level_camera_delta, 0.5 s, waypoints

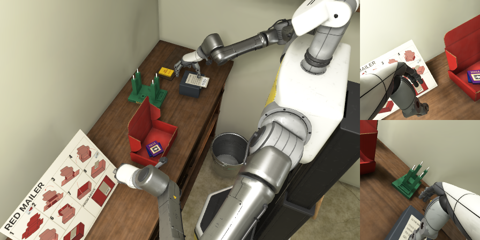R 67 1062 1130, 0 100 -1, -98 0 20, 92, tips 10 -3 134, 25 105 135, 7 105 135, -11 44 71. L -157 1020 519, 0 98 20, 90 9 -42, 51, tips 13 -17 134, 25 -85 136, 7 -84 135, -11 -43 72. Base. Camera 2014, 2 79 62, 100 -2 0

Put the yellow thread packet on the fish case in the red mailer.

R384519643501520500499t500501500i500500500m500500500r500500500 L499500500500500500499t500500500i500501499m500501500r500500500 B500500500
